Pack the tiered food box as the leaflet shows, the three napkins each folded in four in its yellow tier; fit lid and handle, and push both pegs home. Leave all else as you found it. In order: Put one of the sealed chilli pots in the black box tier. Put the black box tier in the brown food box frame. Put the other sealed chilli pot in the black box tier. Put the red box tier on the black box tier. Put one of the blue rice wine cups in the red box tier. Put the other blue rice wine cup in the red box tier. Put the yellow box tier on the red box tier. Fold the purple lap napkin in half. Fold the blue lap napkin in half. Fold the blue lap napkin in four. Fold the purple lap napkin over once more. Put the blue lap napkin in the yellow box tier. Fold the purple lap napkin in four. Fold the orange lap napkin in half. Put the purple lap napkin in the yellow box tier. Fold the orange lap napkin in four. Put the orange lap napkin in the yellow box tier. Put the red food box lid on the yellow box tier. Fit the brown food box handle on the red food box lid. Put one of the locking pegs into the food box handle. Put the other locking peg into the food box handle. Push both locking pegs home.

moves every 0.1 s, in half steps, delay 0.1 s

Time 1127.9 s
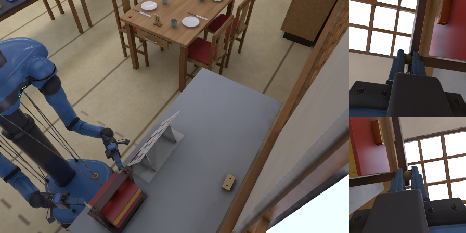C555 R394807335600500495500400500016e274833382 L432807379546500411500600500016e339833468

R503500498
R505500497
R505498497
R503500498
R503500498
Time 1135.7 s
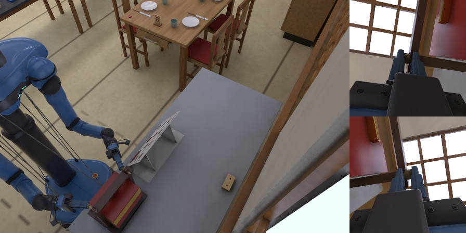C555 R399807332600500495500400500016e278833379 L433807378545500411500600500016e340833467

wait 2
L502500499
L500500500
hold
L498500501500502500500
hold
L498500501
L497500502
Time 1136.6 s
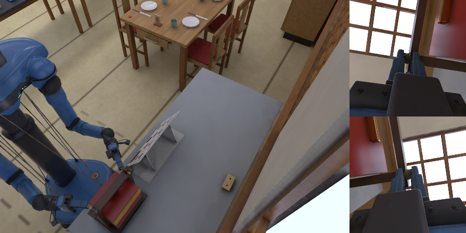C555 R399807332600500495500400500016e278833379 L433807379545500411500600500016e340833467

hold
hold
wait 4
R502500499
R503500498
R505500497
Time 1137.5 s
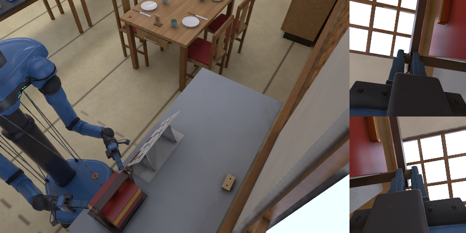C555 R399807332600500495500400500016e279833379 L433807379545500411500600500016e340833467

R505500497
R505500497
R505500497
R505500497
R503500498
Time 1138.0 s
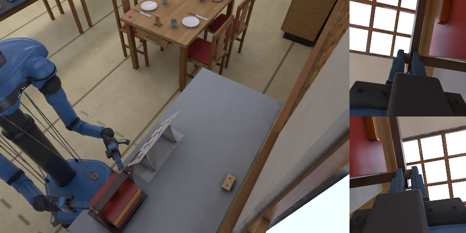C555 R400807331600500495500400500016e280833378 L433807379545500411500600500016e340833467

R503500498
R505500497
hold
R502500499
R502500499
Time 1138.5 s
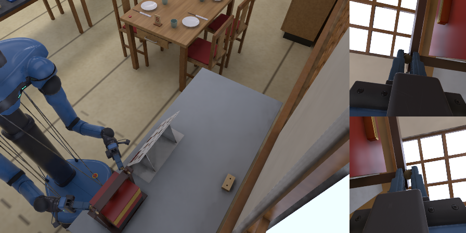C555 R401807330600500495500400500016e281833377 L433807379545500411500600500016e340833467

R503500498
hold
R503500498
hold
R505500497
hold
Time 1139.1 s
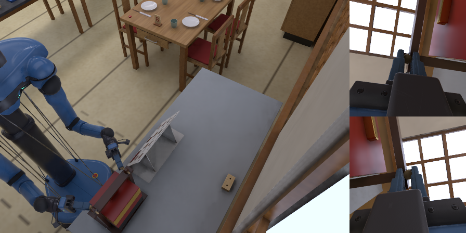C555 R401807330600500495500400500016e281833377 L432807379545500411500600500016e340833467

R505500497
R505500497
R507500496
hold
R505502497
R505502497
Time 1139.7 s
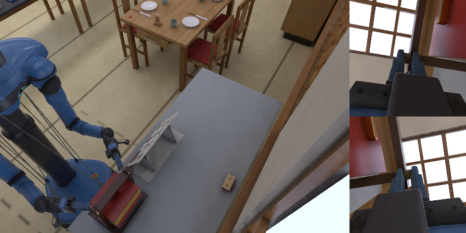C555 R402807330600500495500400500016e282833376 L432807379545500411500600500016e340833467

R507502496499500503500
L502500499
R507500496500500500500
hold
hold
hold
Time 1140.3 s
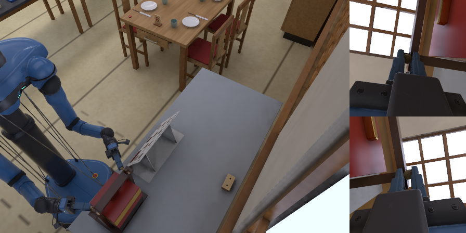C555 R403807329600500495500400500016e283833376 L432806379545500410500600500016e340833467

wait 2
R502500499
hold
R500500500
hold
R499500503
R498500504
hold
R498500501
hold
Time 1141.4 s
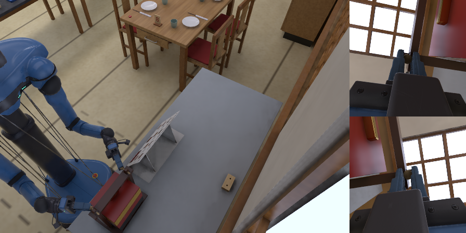C555 R402807329600500495500400500016e282833376 L433807379545500410500600500016e340833467

hold
hold
hold
R500500500500500500510 L501500502500498500510
R500500500500500500507 L501500502500498500507
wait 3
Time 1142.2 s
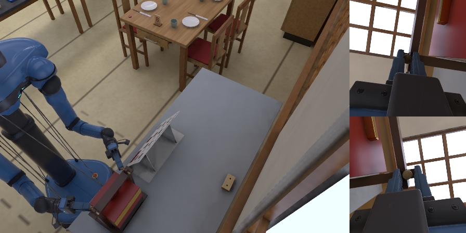C555 R402807329600500495500400500026e282833376 L433807379545500411500600500016e340833467

hold
R499500503 L497498499
R498500504 L494498499
R497500507 L492500498
R497498507 L492500498
